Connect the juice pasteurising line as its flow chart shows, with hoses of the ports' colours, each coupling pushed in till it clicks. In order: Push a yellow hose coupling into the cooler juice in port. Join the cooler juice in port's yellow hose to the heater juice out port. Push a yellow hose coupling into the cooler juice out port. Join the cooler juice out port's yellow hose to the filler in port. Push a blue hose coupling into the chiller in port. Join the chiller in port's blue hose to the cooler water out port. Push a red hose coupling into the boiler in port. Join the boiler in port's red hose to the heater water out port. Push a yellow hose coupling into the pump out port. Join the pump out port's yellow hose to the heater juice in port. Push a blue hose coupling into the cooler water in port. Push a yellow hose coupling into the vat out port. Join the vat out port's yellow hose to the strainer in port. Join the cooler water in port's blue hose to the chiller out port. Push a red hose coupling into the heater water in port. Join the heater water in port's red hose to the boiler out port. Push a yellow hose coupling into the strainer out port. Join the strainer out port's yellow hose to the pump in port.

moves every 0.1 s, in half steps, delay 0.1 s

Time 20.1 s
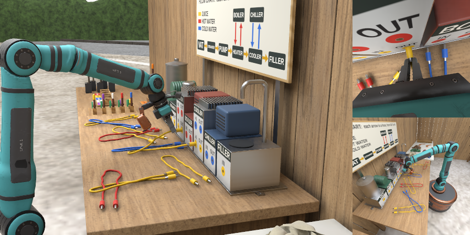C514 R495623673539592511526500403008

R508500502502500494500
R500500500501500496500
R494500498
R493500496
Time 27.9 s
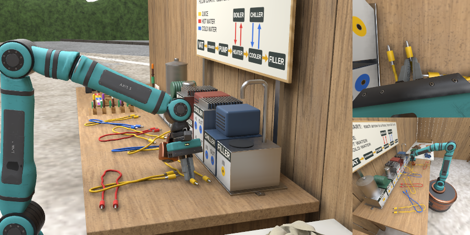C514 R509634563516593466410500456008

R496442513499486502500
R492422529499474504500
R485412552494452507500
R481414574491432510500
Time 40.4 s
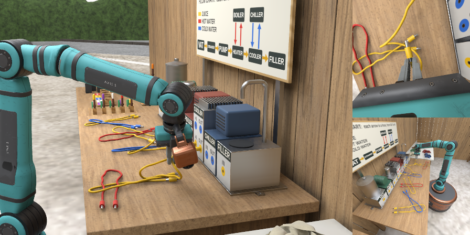C514 R496615553498595532600500505008

R540508482500602500500
R542510483500602500500
R544510483500604500500
R546512484500602500500
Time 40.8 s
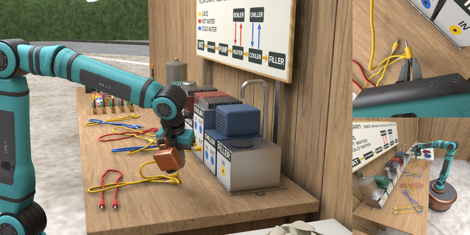C514 R502617551514595529590500456008

R550514485499602498500
R554518486499596498500
R558520491499582498500
R557520497501564498500
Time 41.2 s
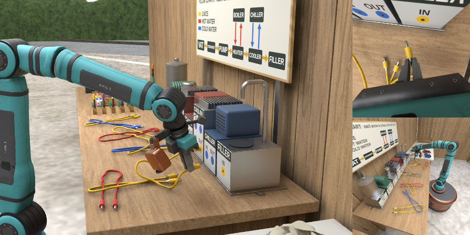C514 R511620548529595515546500411008

R547516503501542498500
R534508503
R520502503
hold
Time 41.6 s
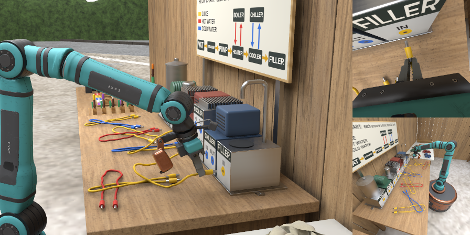C514 R518623547532595508525500403008

hold
hold
hold
R503496503499502502500
R509496505
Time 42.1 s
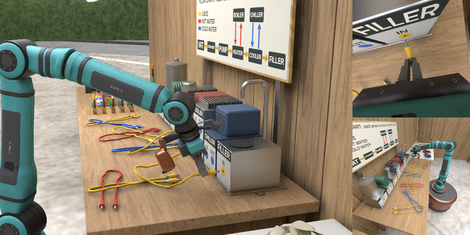C514 R520623548532594508524500403008

R515496506499504502500
R517498507
R517496507
R513496504
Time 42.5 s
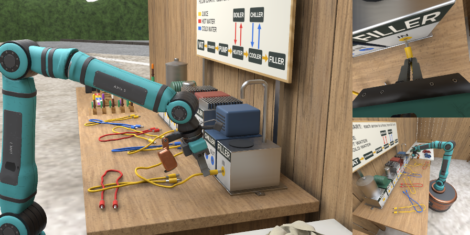C514 R522623549531595507522500402008

R510496503
hold
hold
R501498502
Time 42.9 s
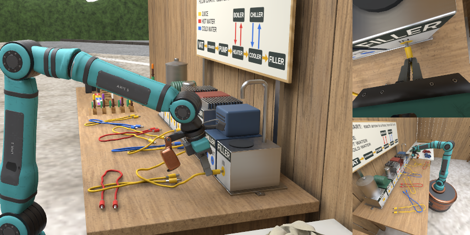C514 R524623549530595507522500402008

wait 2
R509498505
R517498507499500496500
R523498506
R527498508
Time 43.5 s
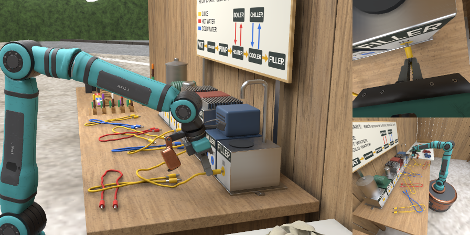C514 R524623549530595507522500402008

R527498508502500494500
R529498508
hold
hold
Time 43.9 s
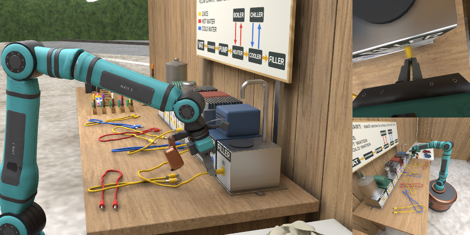C514 R526623549530595507522500403008

R513498504
R505498504500500494500
R498498501
R492498500499500496500
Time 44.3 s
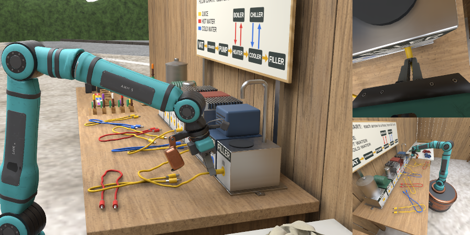C514 R526623549530595507522500403008

R492498500501500498500
hold
hold
hold
R496496501500500500500 B500500500
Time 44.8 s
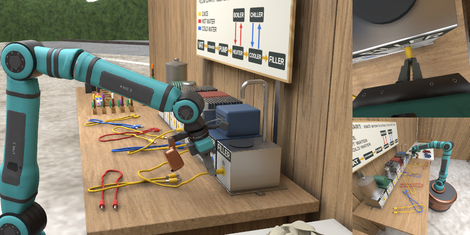C514 R526623549532595507522500403008

hold
hold
hold
R498496501
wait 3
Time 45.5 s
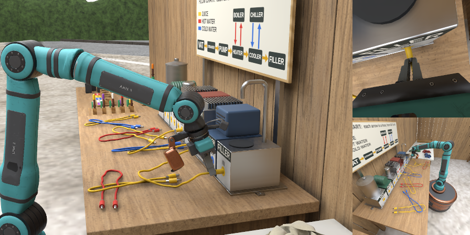C514 R526623549532595507523500403008

R498496501500500500517
hold
hold
hold
hold
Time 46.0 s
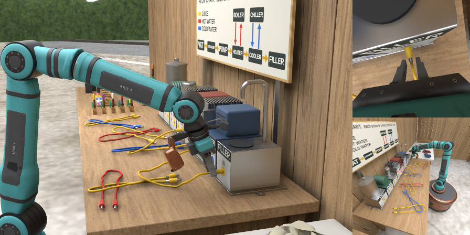C514 R526623550531595507523500403025

R494492500
R490484499
R484468498
R480450497
R475428493499502502500
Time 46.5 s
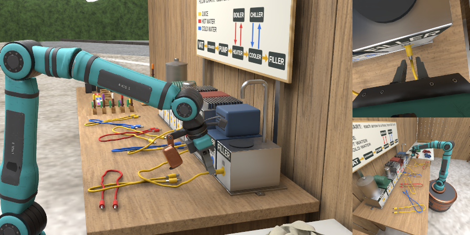C514 R525619549532595507523500403025

R466412488
R447404481499504504500
R427404471498506506500
R403420462497508510500
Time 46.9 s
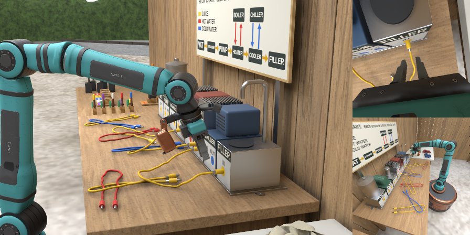C514 R517605546530595506521500402025

R384440453497510512500
R375456449498510514500
R375464449498510514500
R391468457499508512500
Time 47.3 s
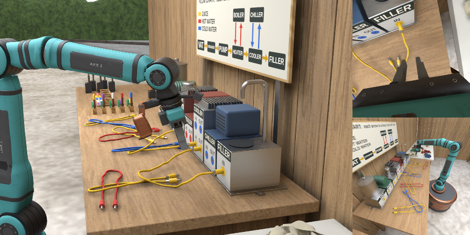C514 R501597539525597504516500401025

R417470469497506510500
R445478481
R472488490499502504500
R487494496499502502500
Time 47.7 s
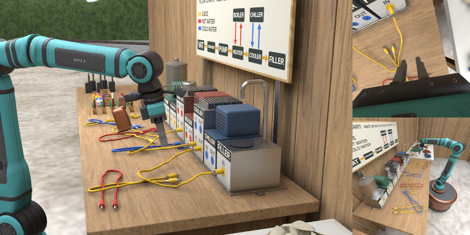C514 R488592534520598503513500401025

hold
hold
hold
B500501500
B501505500
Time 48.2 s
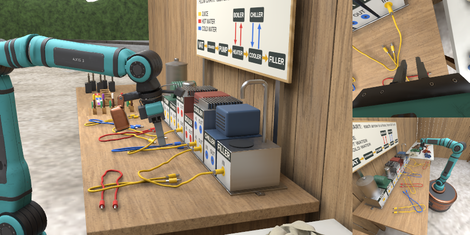C514 R487592534519598502512500401025

R498498501 B501514500
B502524500
B503533500
B504541500
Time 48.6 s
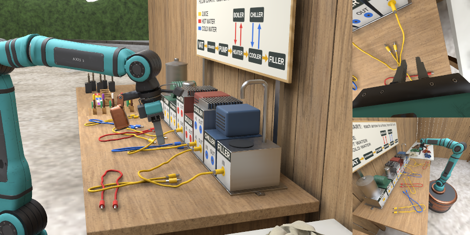C514 R486592539519598503512500401025

B504549499
B504555499
B505560499
B506564500
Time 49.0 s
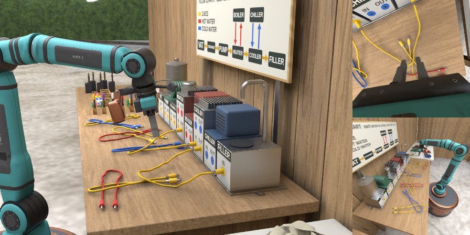C514 R480592562519598502512500401025

B506567500
B506569499
B506569499
B506568500
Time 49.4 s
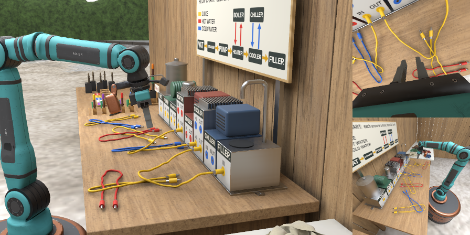C514 R474592587519598502512500401025

B505565500
B505561499
B505556499
B504550500
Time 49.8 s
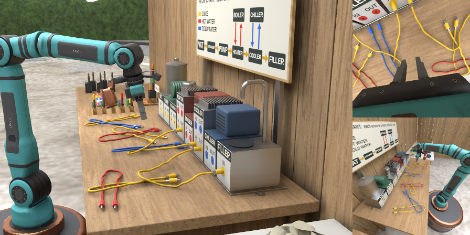C514 R466592617519598502511500401025

B504543500
B503536500
B502527500
B501517500
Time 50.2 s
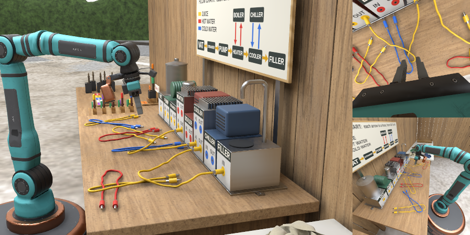C514 R462592635519598502511500401025

B501507500
hold
hold
hold
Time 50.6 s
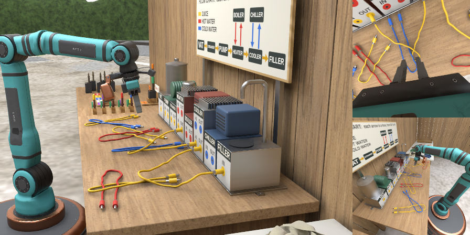C514 R462592638519598502511500401025

hold
R509510505501500498493
R525524509
R549550518500500494500
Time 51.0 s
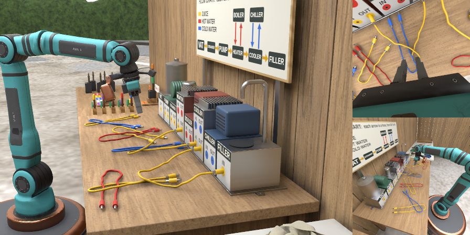C514 R463594638520598502511500401018

R572570524500500492500
R591584532501498490500
R602588535501498488500
R602590535501498488500
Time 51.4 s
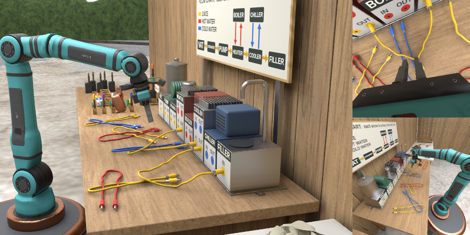C514 R477607642524597503512500401018

R593586532501500488500
R570574524
R545558517502500494500
R523534508
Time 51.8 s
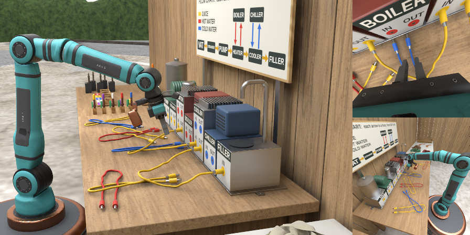C514 R490620647529596503512500401018

hold
R501504502499500498500
hold
hold
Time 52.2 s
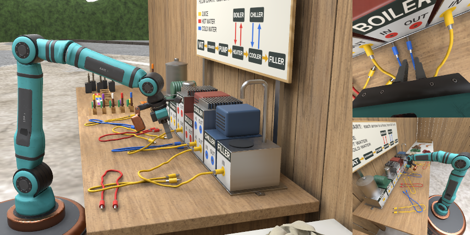C514 R491622647530595503512500401018

hold
R506514502
R514532502501498502500
R520548503
